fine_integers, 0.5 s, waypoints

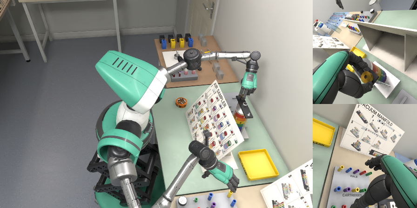R 475 -213 248, 0 0 -100, 100 0 0, 96, tips 15 -12 123, 21 106 124, 4 106 125, -13 107 122, -28 104 102. L 559 346 220, -1 0 -100, 3 100 0, 22, tips 16 -29 124, 24 -65 125, 6 -65 125, -10 -42 56, -22 -42 51. Base. Camera 336 -745 1188, -16 67 -72, 97 25 2
47510,-21324,24793,-22220,-22182,44,9600,1494,-1205,12306,2111,10565,12424,395,10633,12532,-1254,10668,12163,-2813,10436,10223,55930,34566,22027,-460,-31300,38,2175,1552,-2851,12406,2397,-6525,12548,610,-6527,12527,-1047,-4237,5616,-2195,-4155,5089,0,0,0

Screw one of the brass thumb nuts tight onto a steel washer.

47491,-21383,24781,-22217,-22180,38,9600,1492,-1200,12307,2112,10562,12425,393,10631,12533,-1256,10666,12164,-2814,10434,10224,55856,34546,22118,4788,-30981,-87,2560,1515,-2619,12421,2389,-6803,12553,611,-6627,12534,-1068,-4259,5591,-2155,-4153,5082,5,1,-1
